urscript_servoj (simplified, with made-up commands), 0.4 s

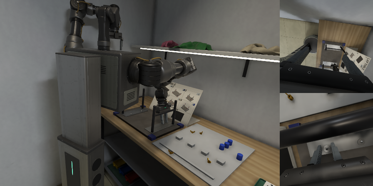R joints 94 14 -128 102 -68 1 106, 455 -219 35, -10 -26 -96, -94 35 0, 30. L joints 159 21 -135 97 -76 60 31, 450 260 527, 0 0 -100, 90 -44 0, 110. Torso joints 761. Base. Camera -601 -594 573, 83 47 -29, 51 -86 6
right: servoj([1.6387, 0.2392, -2.2388, 1.7723, -1.1916, 0.0220, 1.8502])
right: rq_move(185)
left: servoj([2.7810, 0.3683, -2.3579, 1.6961, -1.3349, 1.0459, 0.5337])
left: rq_move(0)
set_torso([0.761])
set_base([0.000, 0.000, 0.0000])

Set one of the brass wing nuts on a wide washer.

right: servoj([1.6672, 0.2464, -2.2231, 1.8019, -1.2096, 0.0399, 1.8648])
left: servoj([2.7818, 0.3689, -2.3575, 1.6972, -1.3350, 1.0457, 0.5343])
set_base([0.000, 0.000, -0.0002])
